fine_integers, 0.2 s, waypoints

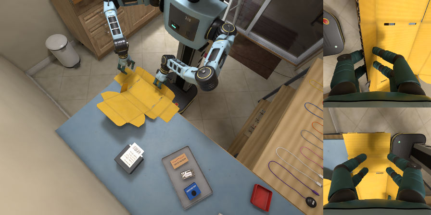R 427 -194 74, 1 0 -100, -100 0 -1, 43, tips 18 -30 131, 19 30 131, -19 30 131, -19 -30 131. L 370 47 32, 41 0 -91, 91 0 41, 0, tips 19 -4 126, 19 -16 128, -19 -16 128, -19 -4 126. Base. Camera 779 396 963, -31 -23 -93, -66 75 3
42712,-19428,7416,-22161,22166,-21,4333,1843,-2980,13081,1857,2973,13117,-1857,2954,13074,-1857,-2954,13061,36996,4731,3195,19944,19867,4193,0,1858,-381,12594,1857,-1626,12800,-1857,-1594,12790,-1857,-364,12552,0,0,0

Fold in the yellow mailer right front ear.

36700,-20893,7745,-22416,22057,5,4363,1846,-2997,13084,1857,3036,13078,-1857,2937,13091,-1857,-2987,13065,36995,4750,3181,19903,20015,4102,0,1858,-1890,11585,1857,1566,10894,-1857,1526,10906,-1857,-2906,10409,-3,-6,-1
